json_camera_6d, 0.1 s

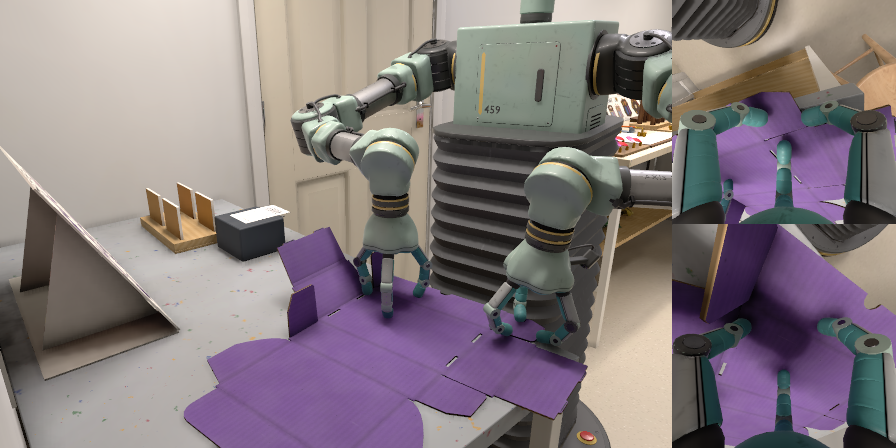R 94 122 849, 4 95 32, 75 18 -64, 84, tips 0 -50 147, 44 25 146, -43 25 146. L 280 162 750, -7 91 42, 75 33 -58, 41, tips 0 29 133, 24 -14 133, -24 -14 133. Base. Camera 416, -3 -94 -33
{"right": {"position": [0.094, 0.122, 0.849], "rotation": [0.660, -0.266, 0.702, 0.750, 0.182, -0.636], "gripper": 0.084, "thumb": [0.000, -0.050, 0.147], "index": [0.044, 0.025, 0.146], "middle": [-0.043, 0.025, 0.146]}, "left": {"position": [0.280, 0.162, 0.750], "rotation": [0.663, -0.267, 0.700, 0.745, 0.328, -0.581], "gripper": 0.041, "thumb": [0.000, 0.029, 0.133], "index": [0.024, -0.014, 0.133], "middle": [-0.024, -0.014, 0.133]}, "base": [0.000, 0.000, 0.000]}

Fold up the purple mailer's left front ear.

{"right": {"position": [0.094, 0.129, 0.853], "rotation": [0.661, -0.266, 0.702, 0.750, 0.195, -0.633], "gripper": 0.083, "thumb": [0.000, -0.051, 0.147], "index": [0.041, 0.028, 0.147], "middle": [-0.042, 0.026, 0.147]}, "left": {"position": [0.276, 0.145, 0.746], "rotation": [0.663, -0.268, 0.699, 0.745, 0.329, -0.580], "gripper": 0.040, "thumb": [0.000, 0.027, 0.132], "index": [0.024, -0.014, 0.133], "middle": [-0.024, -0.014, 0.133]}, "base": [0.000, 0.000, 0.000]}
